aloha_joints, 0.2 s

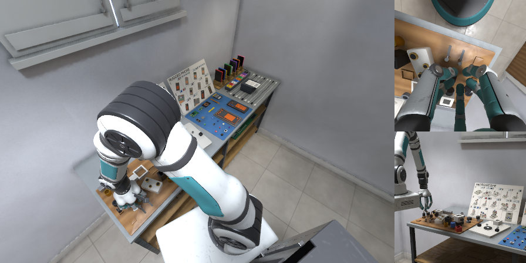R joints -42 29 124 -1 27 -32, 376 280 122, 0 -1 -100, 26 96 -1, 26, tips 0 -21 146, 20 -7 147, 12 17 147, -12 17 146, -20 -7 146. Torso joints 721. Base. Camera 10 151 904, 58 -32 -75, -48 -88 0
[-0.726, 0.506, 2.170, -0.013, 0.468, -0.567, 0.16, 0.000, -0.021, 0.146, 0.020, -0.007, 0.147, 0.012, 0.017, 0.147, -0.012, 0.017, 0.146, -0.020, -0.007, 0.146, 0.721, 0.000, 0.000, 0.000]

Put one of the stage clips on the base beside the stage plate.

[-0.724, 0.584, 2.156, -0.007, 0.402, -0.575, 0.17, 0.000, -0.021, 0.147, 0.020, -0.007, 0.147, 0.012, 0.017, 0.147, -0.012, 0.017, 0.147, -0.020, -0.007, 0.147, 0.721, 0.000, 0.000, 0.000]
